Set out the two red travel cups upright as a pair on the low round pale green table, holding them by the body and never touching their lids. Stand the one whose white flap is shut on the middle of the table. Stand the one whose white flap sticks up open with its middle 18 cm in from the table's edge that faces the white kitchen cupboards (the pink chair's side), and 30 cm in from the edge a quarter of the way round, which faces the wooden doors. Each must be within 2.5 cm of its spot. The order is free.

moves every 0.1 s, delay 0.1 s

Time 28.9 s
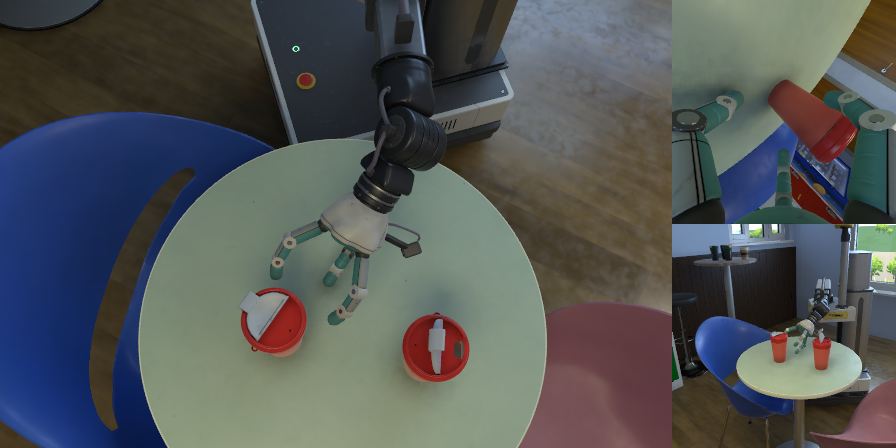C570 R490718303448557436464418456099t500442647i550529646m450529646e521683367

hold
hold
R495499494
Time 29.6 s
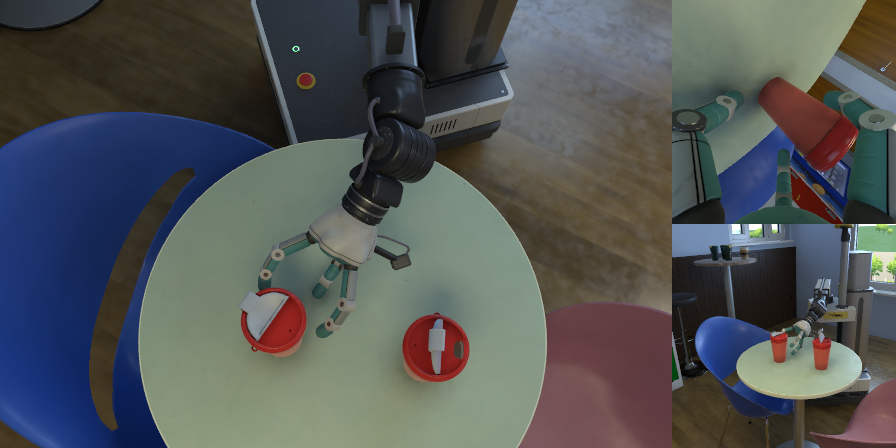C570 R485717297448556435465417457099t500442647i549529646m450528646e517683362

R490499488t500510500i492495500m508496500
R495500493t500510500i491494500m509495500
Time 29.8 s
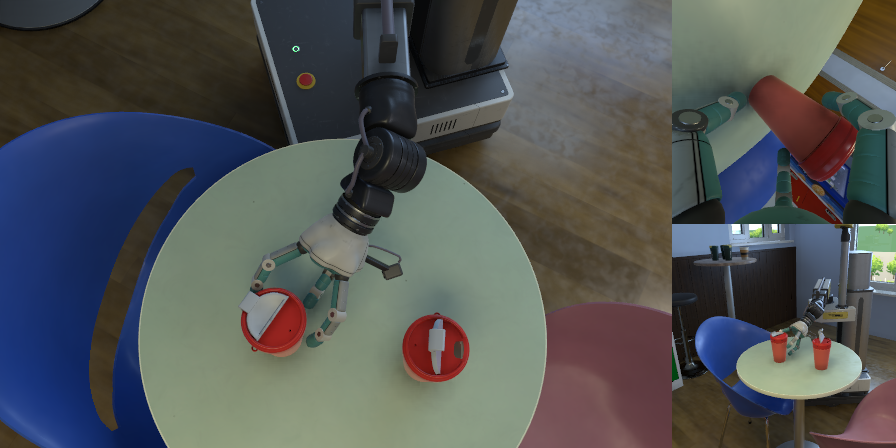C570 R483717295448556435465417457089t500448647i545526646m454526646e515683359

R497500497t500507500i491494500m510495500
Ri496497500m500501500
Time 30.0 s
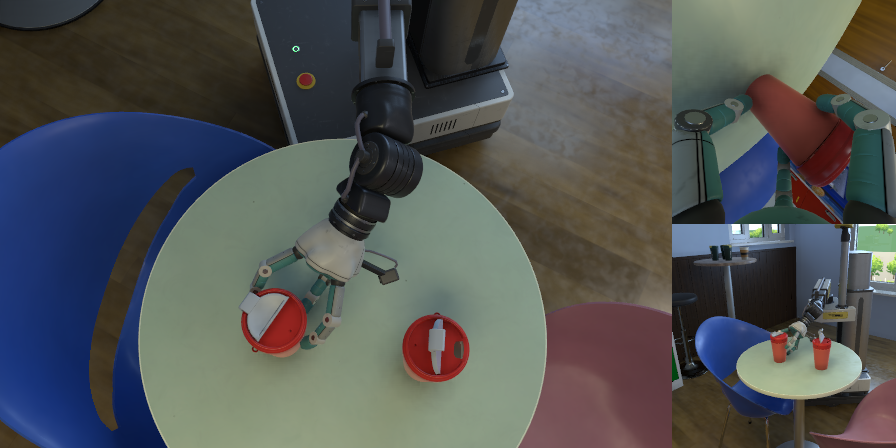C570 R482717294448556435465417457077t500455647i541523646m458524647e515683358

Rt500504500i500501500m498501500
Rt500502500i495499500m504498500
Rt500505499i491496499m511494499
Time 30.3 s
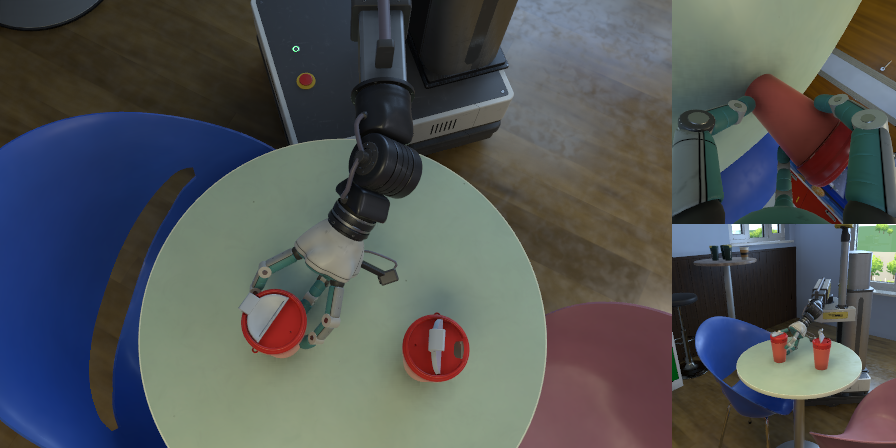C570 R482717294448556435465417457077t500457647i541523647m457524647e515683358

Rt500507498i487493498m514492498
Rm513493498
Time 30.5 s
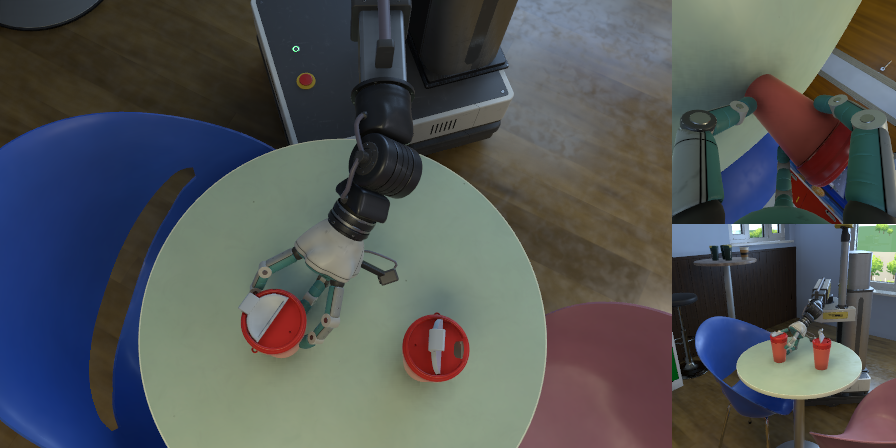C570 R482717294448556435465417457073t500459646i540522647m459523647e515683358

hold
R500500500t500501500
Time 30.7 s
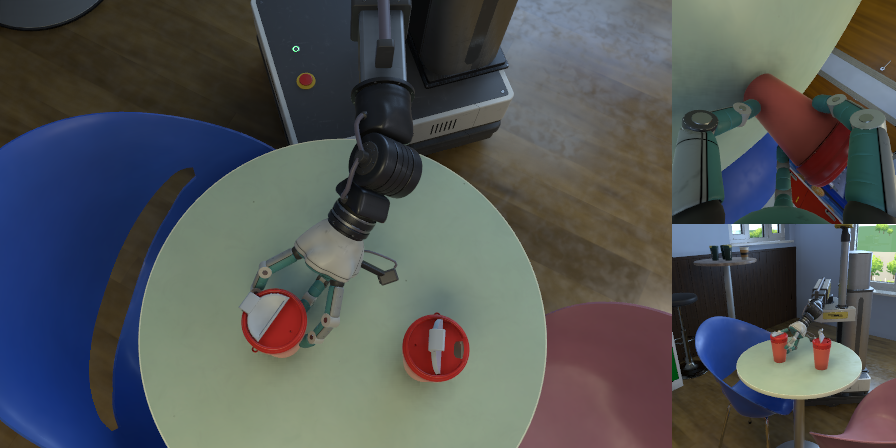C570 R482717294448555435465417457069t500463645i540520646m459522646e515683358

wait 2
R500499500499500501500t500495501i496501500m505499500
R500497500m506499500
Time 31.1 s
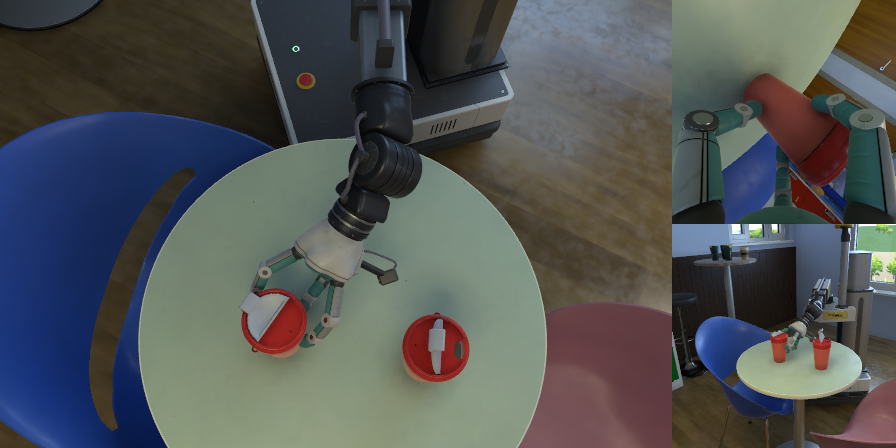C570 R482717294447555435465416458069t500463645i540520646m459521646e515683358

R500494500498500502500t500496501i495501500m508499500
R500491500497500503500i493501500m509499500
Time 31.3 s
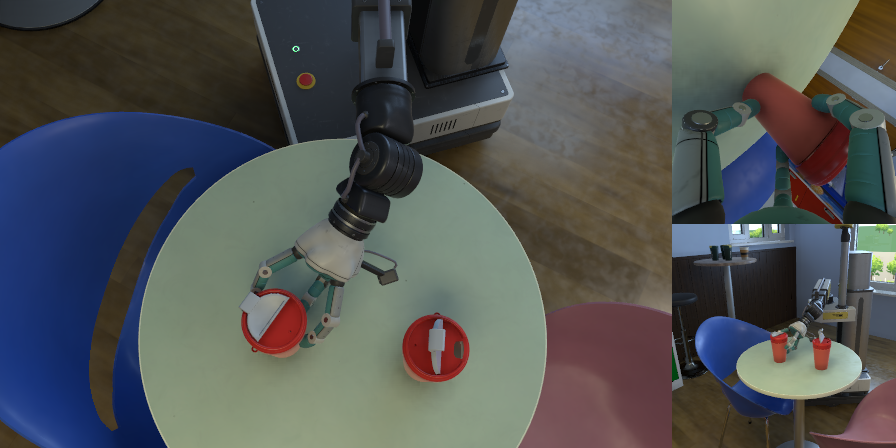C570 R482716294447554435466416458072t500459646i540521647m459521647e515683359

R500492500496500503500i495501500m505501500
R500494500497500502500t500504500i492498499m507499499
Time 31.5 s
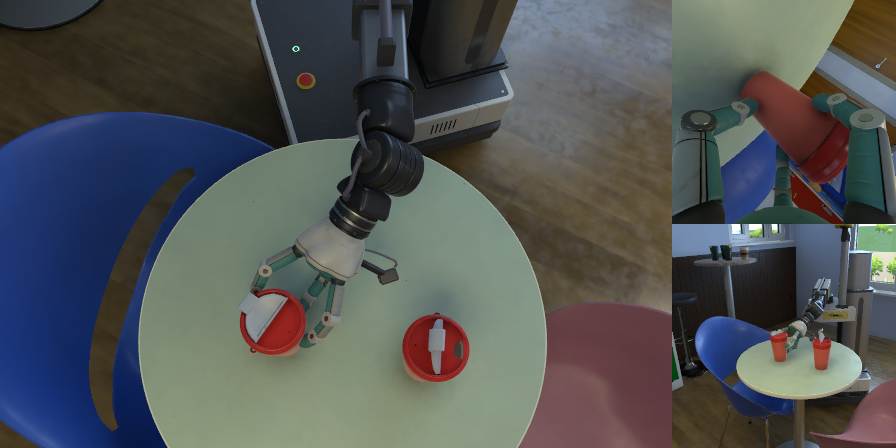C570 R482714294446551433468414461073t500459646i541521647m460521647e516683359

R500496500498500501500t500508499i487495498m511496498
Rt500509498i485494497m514495497
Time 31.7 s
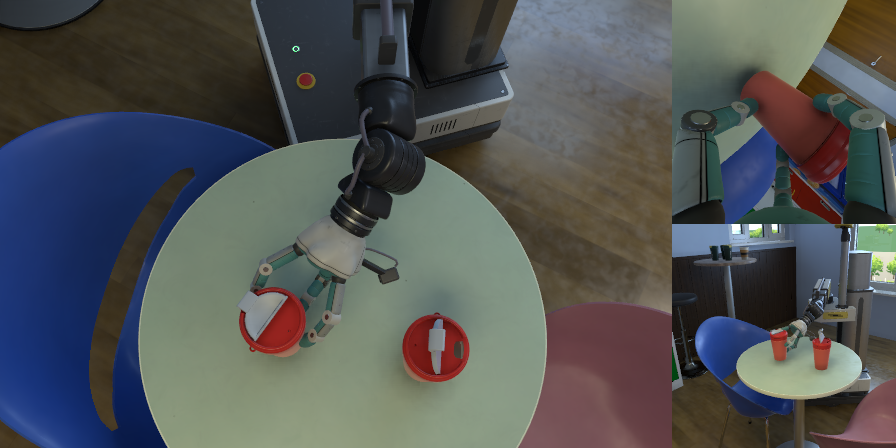C570 R482714294445550433469413461071t500461646i541521647m460520647e516683360

Rt500506499m513496498
Rt500499500i490499498m510499498
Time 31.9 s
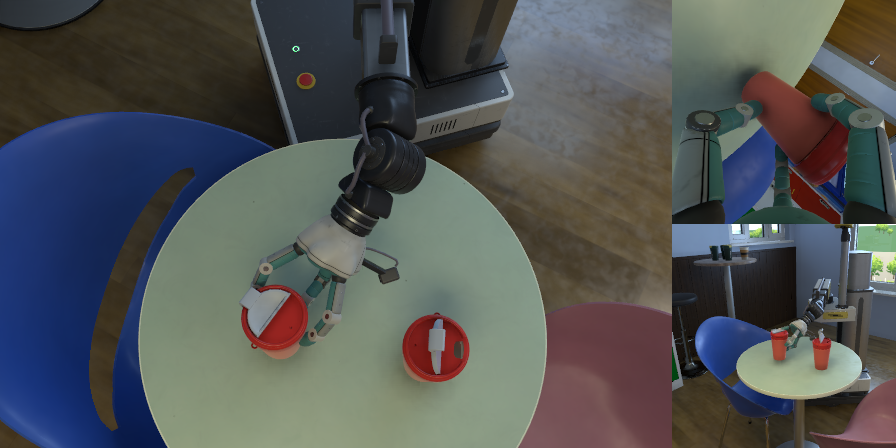C570 R482713293445549432469413462065t500466645i540518647m460519647e516683360

Rt500496501i493502499m507501499
R506500503500498500500t500495501i494503499m506502499
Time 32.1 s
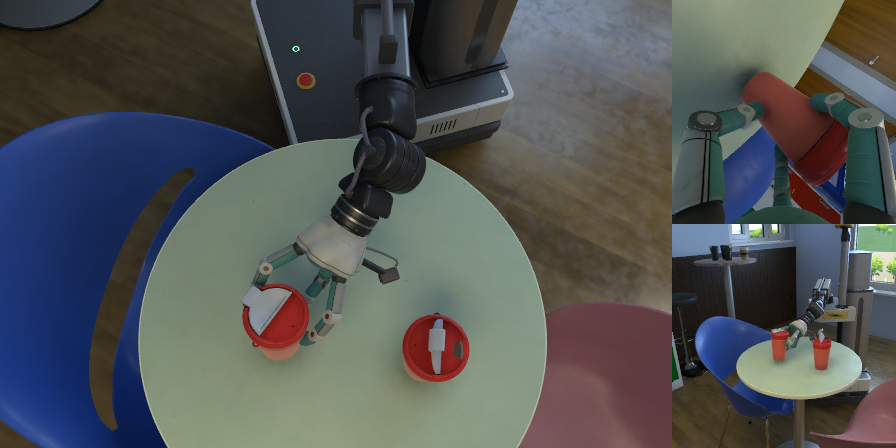C570 R482713293445549432469413462066t500466645i540518646m459519646e516683360

R513500505500496500500t500496501i495502500m505502500
R520499509500493501500i496501500m504502500
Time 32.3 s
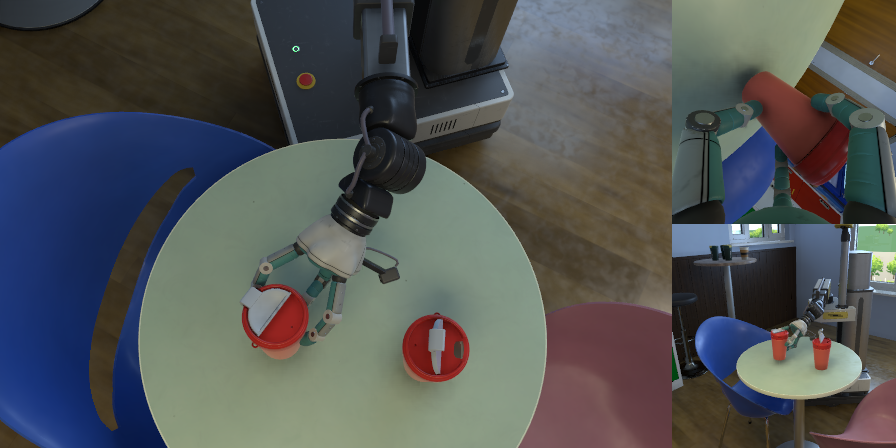C570 R483713294446549432469413461069t500462646i540520646m459520646e517683362

R524499510500491501500t500501500i493499500m507500500
R528500512500490500500t500505499i488496498m512497498
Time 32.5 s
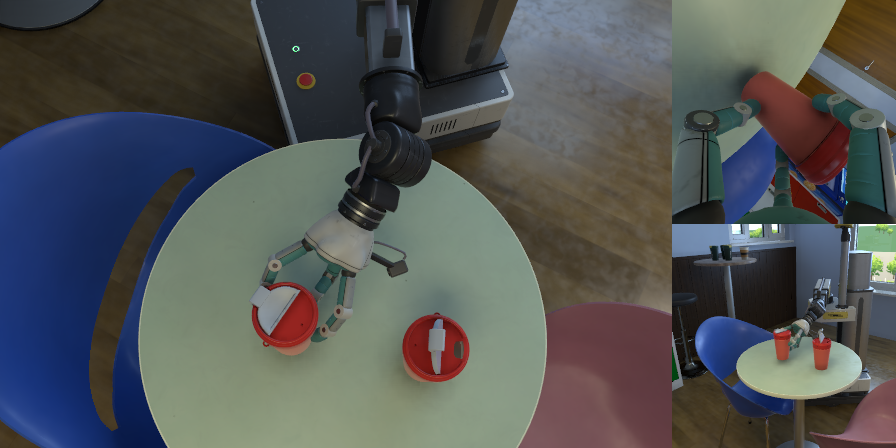C570 R488713296450549429472413460071t500461646i541520647m459521647e519683365

R530501512500489499500t500506499i486495498m514495498
R528503511501489499500t500504499i488496498m512496498
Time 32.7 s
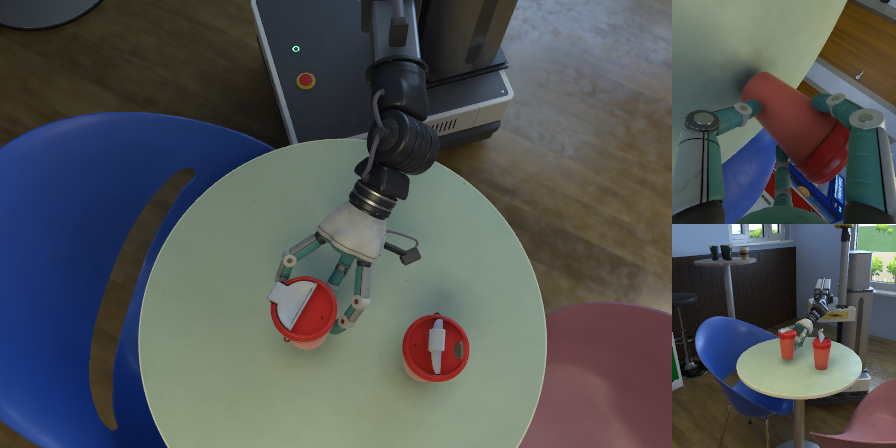C570 R494713298455549426475413458068t500464646i540519647m459520647e521683370

R523504509502491499500t500499500i491499499m509499499
R514506504503495498500t500497500i493502499m507501499
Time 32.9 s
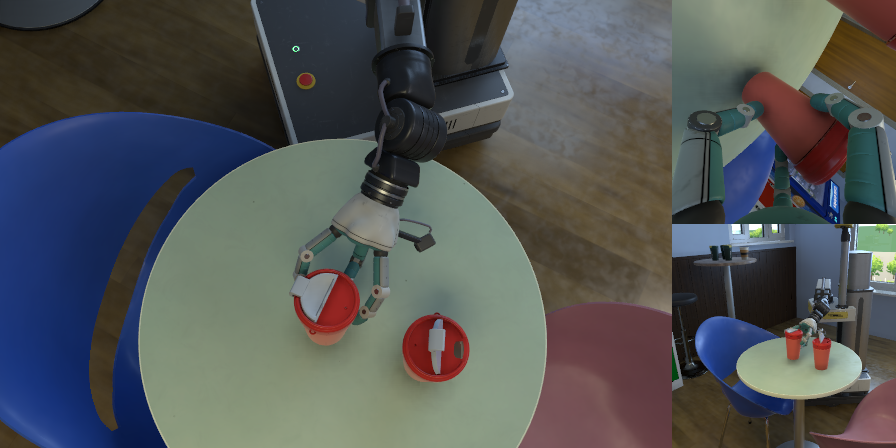C570 R500714300461550423477414455066t500466645i540518647m460519646e523683373

R506507501503497498500t500496501i494503500m506502500
R501506499503499499500i495502500m505502500
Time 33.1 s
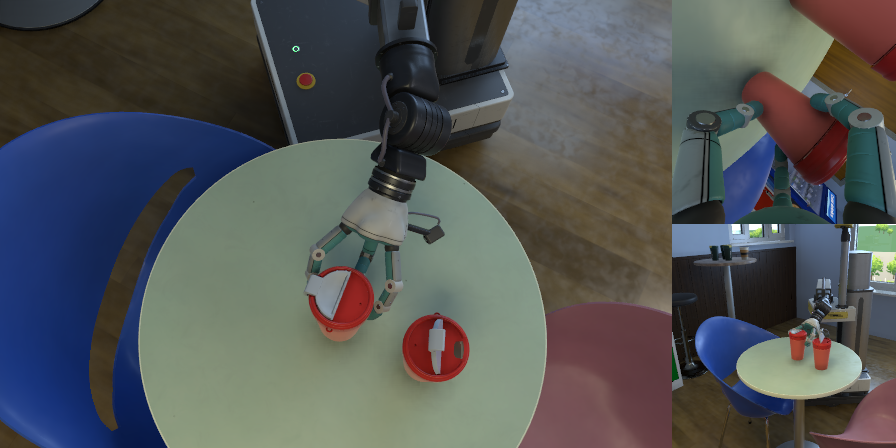C570 R502716300465553423477415452068t500463646i540519647m459519647e523683372

Rt500497501i496501500m504502500
R500502500t500499500i494500499m506500499
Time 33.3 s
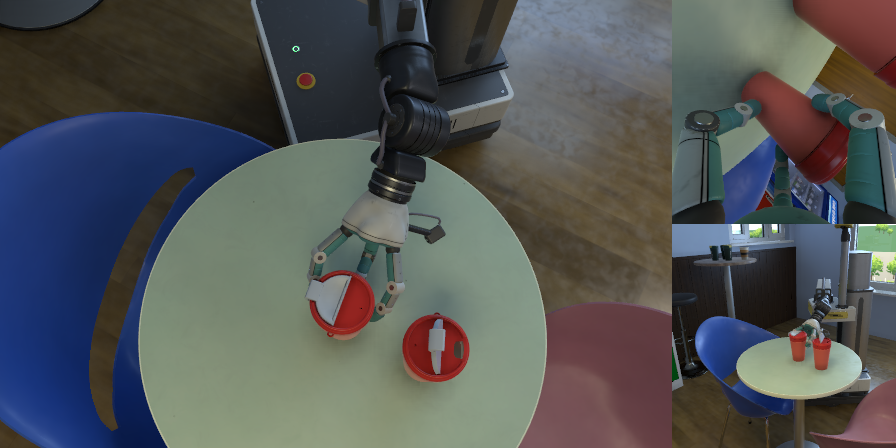C570 R502717300465555424477416450070t500461646i540520647m459520647e523683372

Rt500501500i492499499m507499499
Rt500498500i495500500m505500500
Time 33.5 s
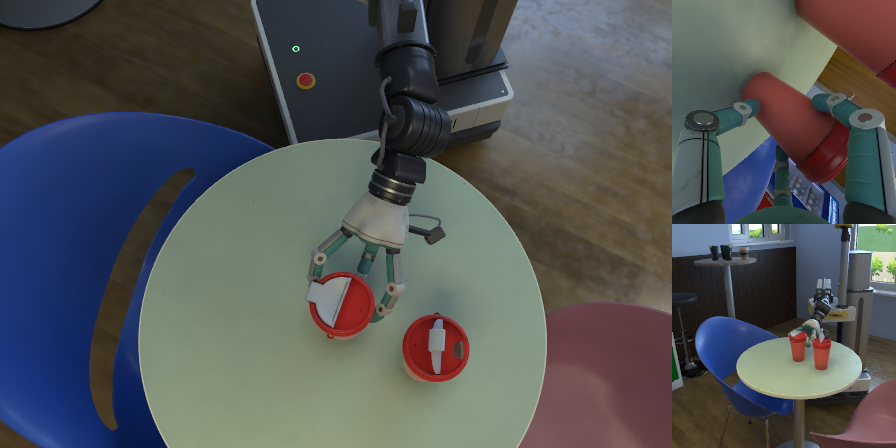C570 R502717300465554424477416451071t500461646i540520647m459521647e523683372

Ri494501500m506500500
Rt500495500i496502499m505501500
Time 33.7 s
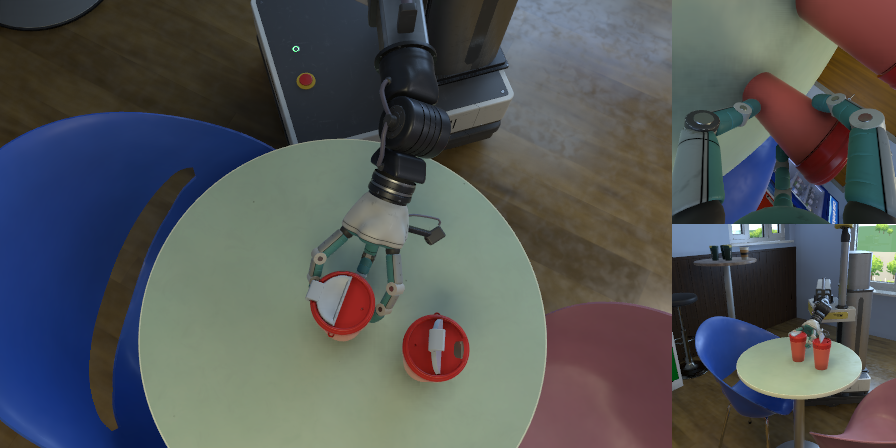C570 R502717300465554424477416451072t500460646i540521647m459521647e523683372

Rt500493500i498504499m502503500
Rt500490500i502506499m499506499
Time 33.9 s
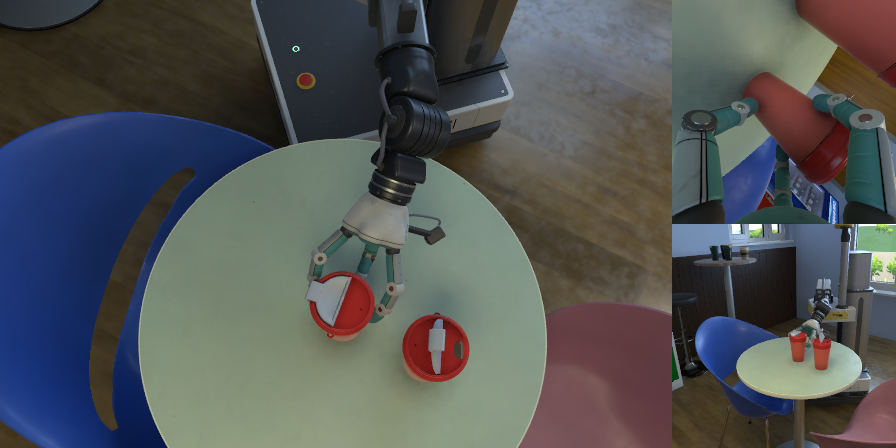C570 R502717300465554424477416451075t500456646i541522647m459522647e523683372

Rt500489500i505507499m495508499
Rt500492500i507507499m494507499
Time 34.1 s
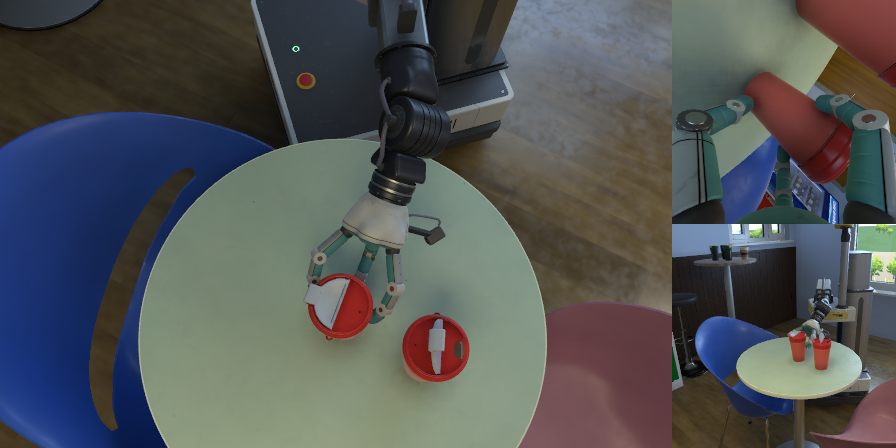C570 R502717300465554424477416451084t500450646i543526646m458526646e523683372

Ri506503500m494503500
Ri503500500m497500500
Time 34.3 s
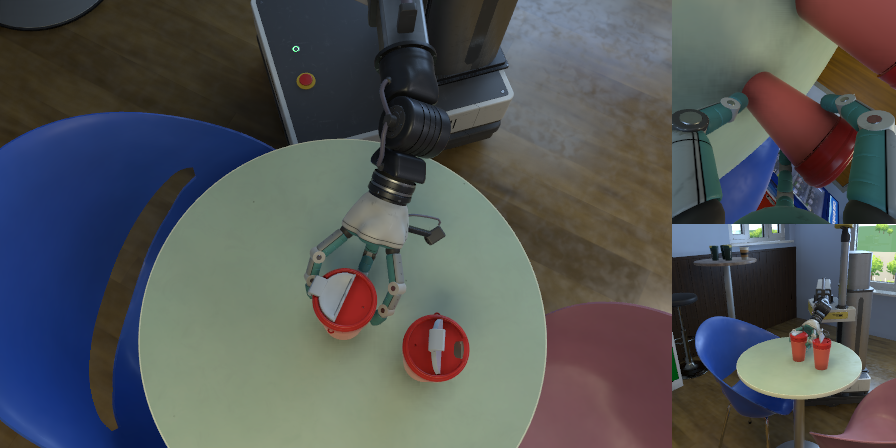C570 R502717300465554424477416451094t500446646i548529646m453529646e523683372

Rm499498500
Ri500498500
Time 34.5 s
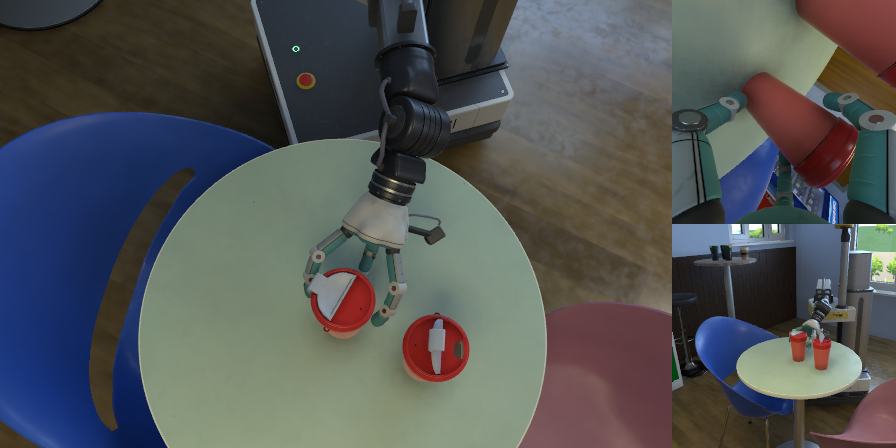C570 R502717300465554424477416451095t500445646i548529646m452528646e523683372

hold
hold
